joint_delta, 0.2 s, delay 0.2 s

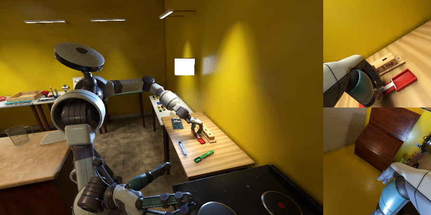R joints 10 16 70 135 52 -47 67, 375 -685 476, 98 12 16, 8 -97 22, 119, tips 21 -14 152, 30 130 154, 6 130 155. L joints 99 31 -112 89 -140 55 -92, 820 96 44, 7 1 -100, -99 -9 -7, 14, tips 21 -41 153, 34 -76 154, 9 -75 154. Torso joints 539. Base. Camera 295 -958 818, 18 89 -41, 97 -22 -5

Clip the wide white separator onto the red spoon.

Rt500500500 L500500500500501499499491t500495500i500504500m500505500 B500500500
